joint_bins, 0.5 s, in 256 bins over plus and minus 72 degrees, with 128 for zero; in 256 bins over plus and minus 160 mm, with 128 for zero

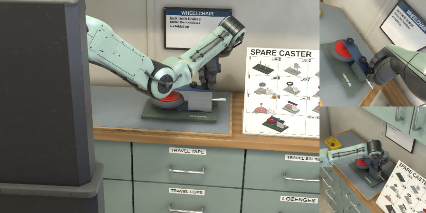R joints 42 43 66 33 -92 -60, 658 -366 1039, 0 0 -100, 92 40 0, 22, tips 19 33 149, 31 75 150, 8 74 150, -13 48 80. Torso joints 748. Base. Camera -1099 -354 1788, 90 8 -43, 9 -100 0

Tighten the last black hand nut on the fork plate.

127 122 140 121 133 147 4 130 150 121 126 121 124 127 117 123 128 128 125 128 128 128 128
